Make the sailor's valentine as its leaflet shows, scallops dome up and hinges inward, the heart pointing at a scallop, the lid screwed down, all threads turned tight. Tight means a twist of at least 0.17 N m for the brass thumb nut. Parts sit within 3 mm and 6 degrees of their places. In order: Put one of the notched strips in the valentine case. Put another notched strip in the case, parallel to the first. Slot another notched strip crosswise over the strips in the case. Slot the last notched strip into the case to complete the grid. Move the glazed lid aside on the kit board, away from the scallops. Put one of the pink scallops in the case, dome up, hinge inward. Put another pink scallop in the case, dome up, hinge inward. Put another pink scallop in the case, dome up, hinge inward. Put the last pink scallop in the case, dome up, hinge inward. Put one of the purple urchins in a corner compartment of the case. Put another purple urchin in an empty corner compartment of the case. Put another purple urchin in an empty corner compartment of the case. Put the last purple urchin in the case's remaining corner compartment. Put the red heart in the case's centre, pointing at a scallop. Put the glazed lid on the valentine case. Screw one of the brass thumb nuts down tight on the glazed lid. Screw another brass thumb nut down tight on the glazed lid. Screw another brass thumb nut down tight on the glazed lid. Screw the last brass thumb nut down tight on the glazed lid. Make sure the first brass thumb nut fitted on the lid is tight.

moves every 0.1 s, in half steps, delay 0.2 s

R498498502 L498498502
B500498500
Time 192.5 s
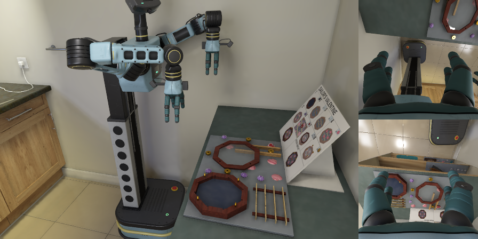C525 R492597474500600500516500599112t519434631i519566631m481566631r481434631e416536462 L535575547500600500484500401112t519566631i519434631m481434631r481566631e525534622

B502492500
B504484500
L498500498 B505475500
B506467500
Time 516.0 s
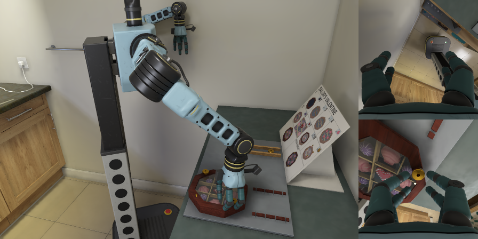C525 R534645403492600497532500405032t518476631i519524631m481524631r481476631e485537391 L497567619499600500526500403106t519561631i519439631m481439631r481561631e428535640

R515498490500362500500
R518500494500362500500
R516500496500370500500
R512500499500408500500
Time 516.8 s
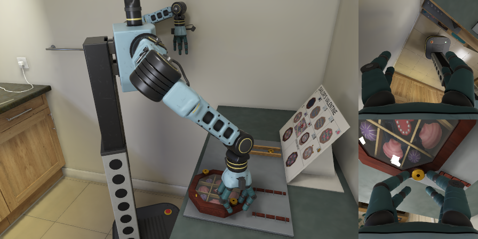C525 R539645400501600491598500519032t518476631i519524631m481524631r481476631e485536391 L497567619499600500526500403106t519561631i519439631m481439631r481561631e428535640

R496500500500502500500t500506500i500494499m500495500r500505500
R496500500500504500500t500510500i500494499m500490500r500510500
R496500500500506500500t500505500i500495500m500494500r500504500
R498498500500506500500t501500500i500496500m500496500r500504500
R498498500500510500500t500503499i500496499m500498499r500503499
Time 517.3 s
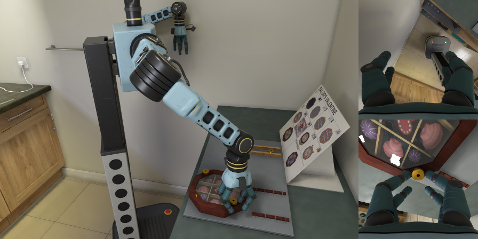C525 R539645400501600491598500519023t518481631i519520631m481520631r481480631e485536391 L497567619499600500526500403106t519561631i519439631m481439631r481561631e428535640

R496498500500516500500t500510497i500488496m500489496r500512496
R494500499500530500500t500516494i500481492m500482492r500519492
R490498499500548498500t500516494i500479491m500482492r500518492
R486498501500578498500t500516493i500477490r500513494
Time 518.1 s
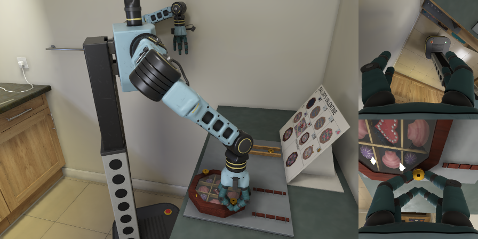C525 R537645400498600492596500473018t518484631i519518631m481506627r481495627e485536391 L497567619499600500526500403106t519561631i519439631m481439631r481561631e428535640

R487498515500634500500e494506499
R492498517500632500500
R494498519500634500500
R498498518500634500500
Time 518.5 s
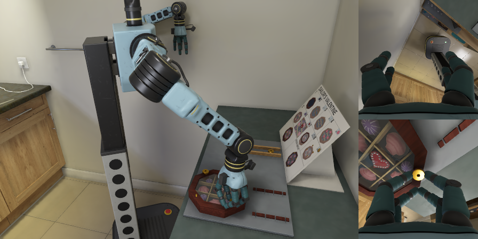C525 R534645402492600496549500413018t518484631i519518631m481506627r481495627e485537391 L497567619500600500526500403106t519561631i519439631m481439631r481561631e428535640

R502498518500634500500
R506498518500632500500
R508498515500632500500
R511498513500632500500
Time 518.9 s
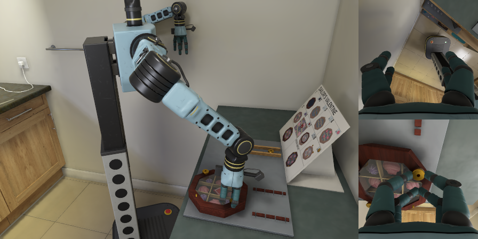C525 R534645406492600503472500404018t518483631i519518631m481506627r481495627e485537391 L497567619499600500526500403106t519561631i519439631m481439631r481561631e428535640

R513498511498634500500e494502497
R515498507498634500500e494504499
R517498504500634500500e494504499
R516498498500632500500
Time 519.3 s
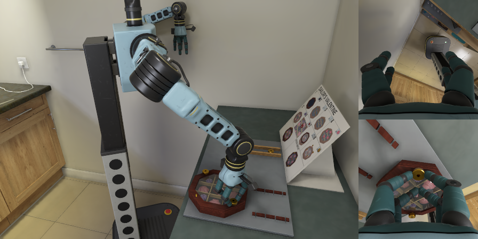C525 R536645408496600508412500453018t518483631i519518631m481506627r481495627e485537391 L497567619499600500526500403106t519561631i519439631m481439631r481561631e428535640

R516498496500632500500
R515498492498632500500
R513498491498634500500
R511498487500634500500
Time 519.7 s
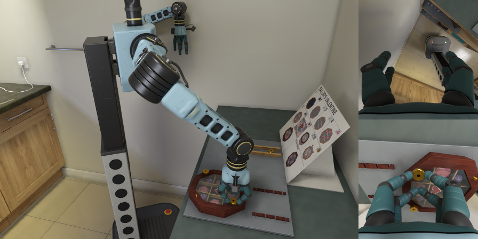C525 R540645408502600508405500530018t518483631i519518631m481506627r481495627e484537391 L497567619499600500526500403106t519561631i519439631m481439631r481561631e427535640

R507498485500632500500
R504498483500632500500e496504496
R500498482498632500500
R496496482498634500500
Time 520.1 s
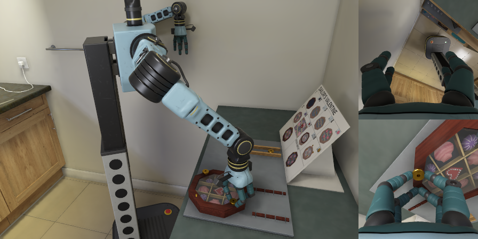C525 R542645406507600504455500589018t518484631i519518631m481506627r481495627e484537391 L497567619499600500526500403106t519561631i519439631m481439631r481561631e428535640

R492496483500634500500
R490498483500634500500
R488498485500626500500
R489496491498588500500
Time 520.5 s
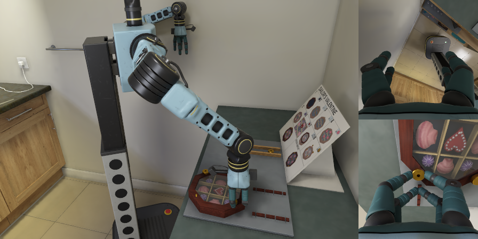C525 R542645402508600497532500595018t518484631i519518631m481506627r481495627e484537391 L497567619499600500526500403106t519561631i519439631m481439631r481561631e428535640

R494496497498546500500
hold
hold
hold
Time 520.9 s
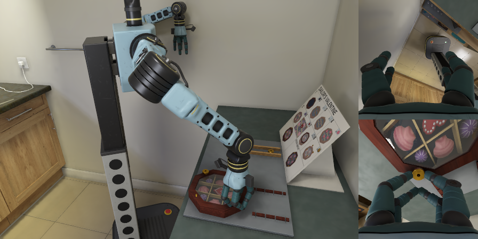C525 R541645400505600493579501562018t518484631i519518631m481506627r481495627e484537391 L497567619499600500526500403106t519561631i519439631m481439631r481561631e428535640

R498498502502496498500t500512496i500482493m500492496r500508496
R500498502502486498500t500504499i500494498m500497499r500503499
R505498508500448500500t500499500i500501500m500501500r500499500
R507498511500406500500t500497500i500503500m500503500r500497500e498504498
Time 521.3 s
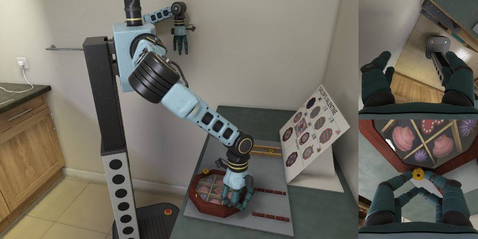C525 R541645400505600493579500562019t518483631i519518631m481506627r481495627e484537391 L497567619499600500526500403106t519561631i519439631m481439631r481561631e428535640

R508498517500376500500t500495500i500505500m500505500r500495500e496504498
R506498518500364500500t500494499i500507500m500511502r500488502
R502498520500362500500i500504500m500512503r500487503
R498500520500362500500t500498500i500501500m500511503r500489503
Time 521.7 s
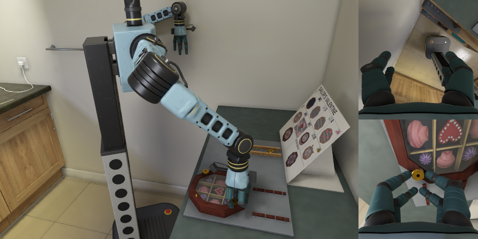C525 R542645403508600497535500594027t518479631i519522631m481510627r481490628e484537391 L497567619499600500526500403106t519561631i519439631m481439631r481561631e428535640

R494500521500362500500r500493502
R490498519500362500500m500504501r500496501
R485498516500362500500r500497500
R483498514502362500500e498502498
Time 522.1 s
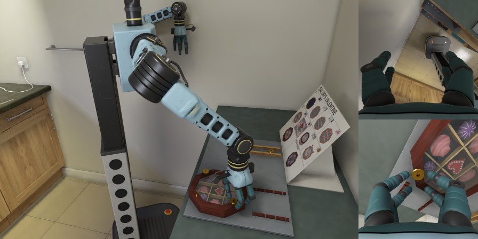C525 R542645406507600503455500589033t518475631i519525631m481522630r481478631e484537391 L497567619499600500526500403106t519561631i519439631m481439631r481561631e428535640

R479500510502362500500r500499500e498502500
R479500506502362500500m500501500e496502498
R478498502500362500500e500502500
R478498498500362500500
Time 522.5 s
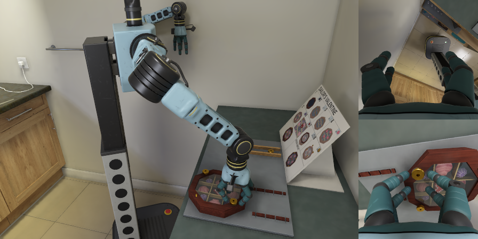C525 R539645408502600508404500528033t518475631i519525631m481523631r481476631e484537391 L497567619499600500526500403106t519561631i519439631m481439631r481561631e428535640

R479498494500360500500
R479500490500360500500
R482500486502362500500
R486500483502362500500
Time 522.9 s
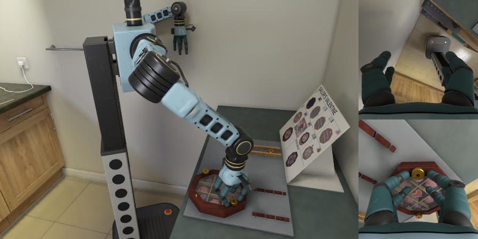C525 R536645408495600507415500447033t518475631i519525631m481524631r481476631e484537391 L497567619499600500526500403106t519561631i519439631m481439631r481561631e428535640

R490498481500362500500
R494498480500362498500e498502498
R498498480500362500500e496504498
R502500480500362500500
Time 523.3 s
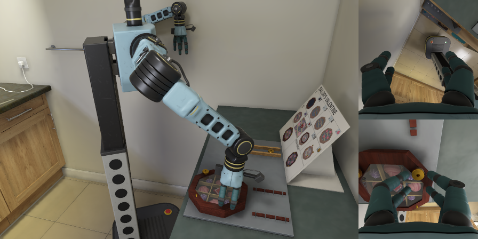C525 R534645405491600502481500402033t518475631i519525631m481524631r481476631e485537391 L497567619499600500526500403106t519561631i519439631m481439631r481561631e428535640

R504500481500362500500
R508500483500362500500
R513498487500362500500
R515498490500362500500
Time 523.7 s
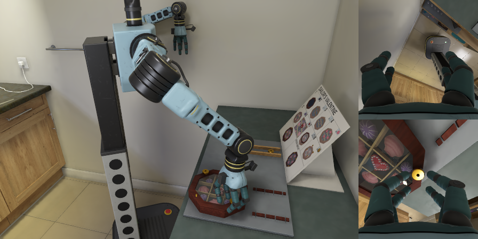C525 R534645401493600495560500420033t518475631i519525631m481524631r481476631e485537391 L497567619499600500526500403106t519561631i519439631m481439631r481561631e428535640

R518498494500362500500
R518500496500370500500
R512500499500408500500
hold
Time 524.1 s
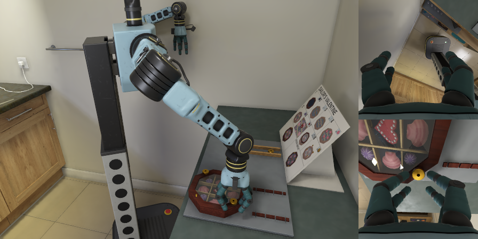C525 R538645400499600491599500490033t518475631i519525631m481524631r481476631e485536391 L497567619499600500526500403106t519561631i519439631m481439631r481561631e428535640

R500498500
hold
hold
Rt500506500i500494500m500495500r500506500
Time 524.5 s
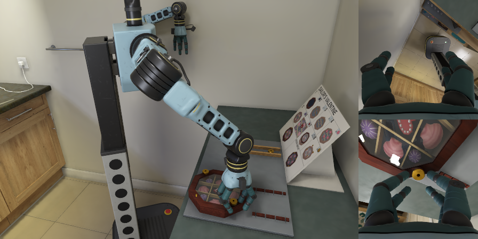C525 R539645400501600491598500520033t518475631i519525631m481524631r481476631e485536391 L497567619499600500526500403106t519561631i519439631m481439631r481561631e428535640

R498498500500504500500t500502500i500497500m500498500r500502500
R498498500500506500500t500506498i500490497m500490497r500510497
R498500500500508500500t500505500i500495500m500496500r500505500
R496500500500510500500m500497501
R494500499500516500500t500498501i500502501m500499502r500502502
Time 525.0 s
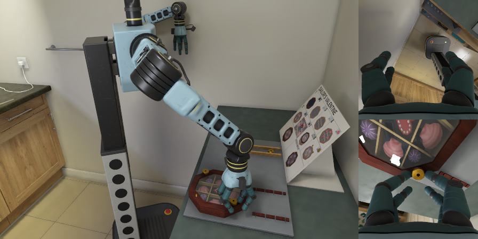C525 R539645400501600491598500518024t518479631i519520631m481520630r481480630e485536391 L497567619499600500526500403106t519561631i519439631m481439631r481561631e428535640

R494500499500530498500m500497501r500502501e496502498
R492500499500548500500t500506498i500491497m500494498r500506498
R486498501500580500500t500513496i500482494m500486494r500514494
R482498504500610500500t500517494i500476490m500481490r500520490
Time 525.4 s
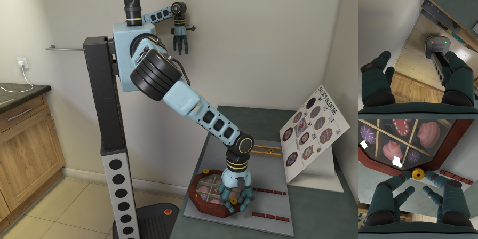C525 R539645399500600491600500509024t518480631i519520631m481516631r481485631e485536391 L497567619499600500526500403106t519561631i519439631m481439631r481561631e428535640

R481498510500632500500m500485492r500515492e498504498
R481498514500638500500t501516494i500476490r500511494e494504499
R486498518500640500500i500477490m500489495e494504499
R488498519500640500500
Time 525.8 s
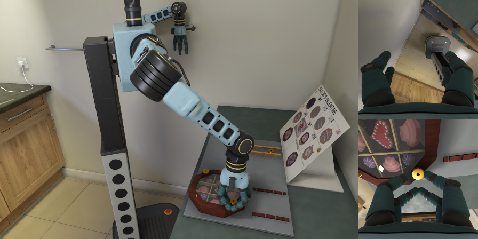C525 R536645400496600492593500462019t518482631i519517631m481506627r481495627e485536391 L497567619499600500526500403106t519561631i519439631m481439631r481561631e428535640

R492498521500642500500
R496498520500642500500
R502498520498642500500
R506498520498640500500
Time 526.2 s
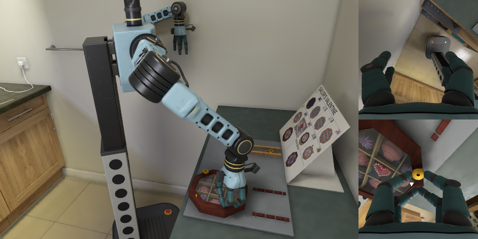C525 R534645403491600498524500403019t519483631i519517631m481506627r481495627e485537391 L497567619500600500526500403106t519561631i519439631m481439631r481561631e428535640

R510498517500640500500
R512498515500640498500e494502499
R515498513500642498500e492504497
R517498508500642500500
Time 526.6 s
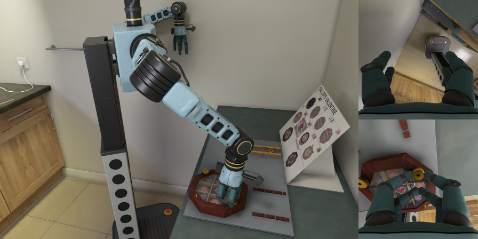C525 R534645407493600505444500417018t519483631i519517631m481506627r481495627e485537391 L497567619500600500526500403106t519561631i519439631m481439631r481561631e428535640

R519498504500642500500
R518498500500640500500
R518498494500640500500
R517498490500640500500
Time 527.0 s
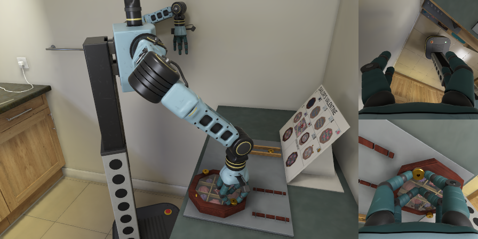C525 R538645409499600509401500488018t519483631i519518631m481506627r481495627e484537391 L497567619499600500526500403106t519561631i519439631m481439631r481561631e428535640

R515498486500642500500
R511498485498642500500e496504496
R506498481500640500500
R504498480500640500500
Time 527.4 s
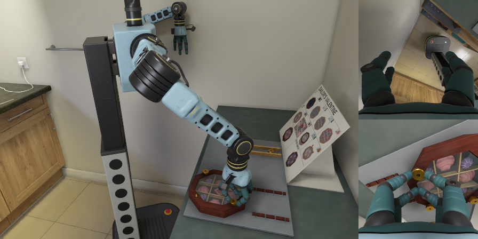C525 R541645407506600507425500566018t519483631i519518631m481506627r481495627e485537391 L497567619499600500526500403106t519561631i519439631m481439631r481561631e428535640

R500498480500640500500
R496498480498642500500
R490498481500642500500
R488498483500634500500i501476489
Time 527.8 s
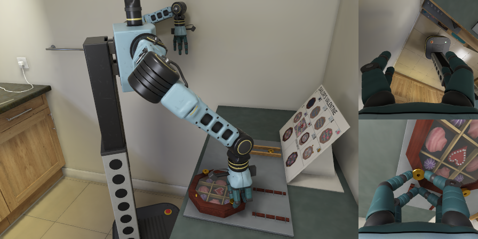C525 R543645404509600500499500600018t519483631i519518631m481506627r481495627e484537391 L497567619499600500526500403106t519561631i519439631m481439631r481561631e428535640

R489498489500594500500
hold
R496498498500516500500
R498498500
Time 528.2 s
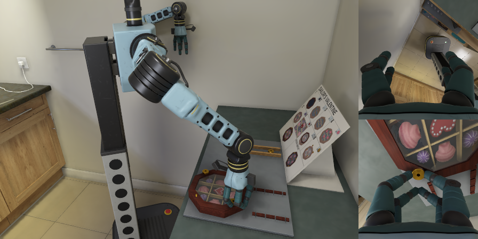C525 R541645401506600494569500572018t519483631i519518631m481506627r481495627e484537391 L497567619499600500526500403106t519561631i519439631m481439631r481561631e428535640

hold
Rt499515494i501476489
R498498500500498500500t500512496i501481493m500492496r500508496
R498498500500496500500t500504499i500493498m500497499r500503499
R500498502500486500500t501499500i500501500m500501500r500499500
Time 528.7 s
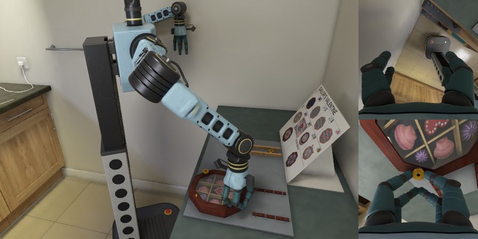C525 R541645401506600494574500567018t519483631i519518631m481506627r481495627e484537391 L497567619499600500526500403106t519561631i519439631m481439631r481561631e428535640

R503498506500448500500t500497500i500503500m500503500r500497500e494504497
R507498511500406500500t500495500i500505500m500505500r500495500
R506498518500378500500t500493500i500507500m500512502r500488502
R504498520500368500500t500496500i500504500m500512503r500487503
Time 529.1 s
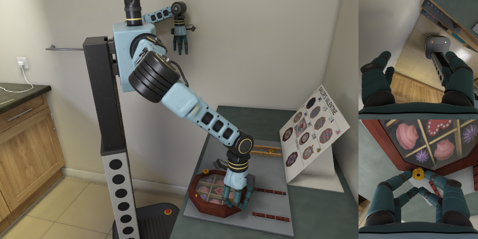C525 R542645401506600494567500574023t519481631i519520632m481508628r481493628e484537391 L497567619499600500526500403106t519561631i519439631m481439631r481561631e428535640

R500498522500366500500t500499500i500501500m500510503r500489503
R496496520500364500500m500507502r500493502
R492496519500364500500r500496501
R490494517502364500500r500497500e496498498
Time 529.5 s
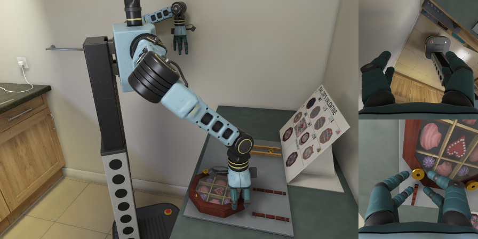C525 R543645404508600500498500600034t519475631i519525632m481520630r481481630e484537391 L497567619499600500526500403106t519561631i519439631m481439631r481561631e428535640

R485496516502364500500r500498500e494502499
R483496512502364500500e494502499
R479496508500364498500
R479496506500364498500
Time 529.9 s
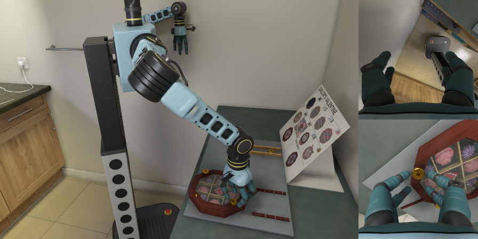C525 R541644407505600506426500567033t519476631i519525632m481523631r481476631e484537391 L497567619499600500526500403106t519561631i519439631m481439631r481561631e428535640

R478494502500364500500
R480496500500372500500
R486496497500410500500
R492498499500452500500
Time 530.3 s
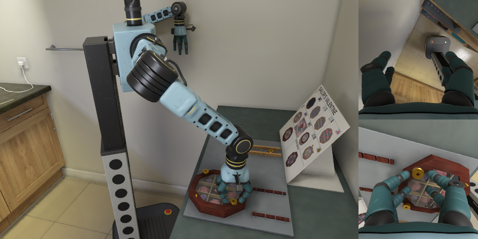C525 R538643408500600508400500492032t519476631i519525632m481524631r481476631e483536391 L497567619499600500526500403106t519561631i519439631m481439631r481561631e428535640

R496498498
hold
hold
R498500500t500505500i500494500m500495500r500505500
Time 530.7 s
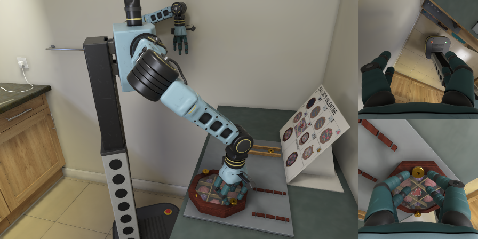C525 R536643408496600507411500454032t519476631i519525632m481524631r481476631e484536391 L497567619499600500526500403106t519561631i519439631m481439631r481561631e428535640

R498502500
Rt500505500i500494500m500495500r500505500
Rt500505500i500494500m500495500r500505500
Rt500505500i500494500m500495500r500505500
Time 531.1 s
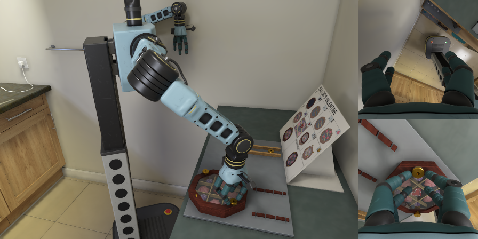C525 R536643408496600507411500454024t519480631i519520632m481520631r481480631e484536391 L497567619499600500526500403106t519561631i519439631m481439631r481561631e428535640

Rt500500499i500499499m500495500r500505500
Rt500499499m500495500r500505500
Rm500495500r500505500
Rm500495500r500505500
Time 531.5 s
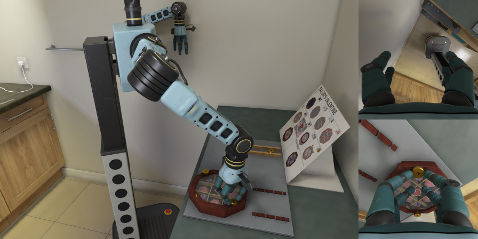C525 R536643408496600507411500454021t519482631i519519632m481514631r481485631e484536391 L497567619499600500526500403106t519561631i519439631m481439631r481561631e428535640

Rm500495500r500505500
Rm500495500r500505500
Rm500495500r500505500
Rt500505499i500492498m500492497r500507497
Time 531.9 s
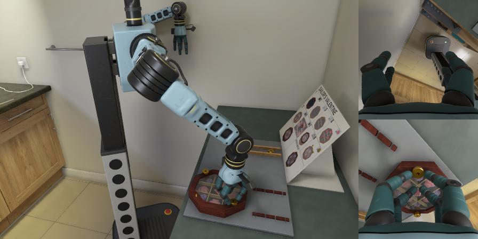C525 R536643408496600507411500454021t519481631i519519631m481508631r481491631e484536391 L497567619499600500526500403106t519561631i519439631m481439631r481561631e428535640

Ri500491497m500493496r500507496
Rt500506498i500491497m500492496r500507496
Rr500507497
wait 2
R498502500i500493498m500491496r500509496
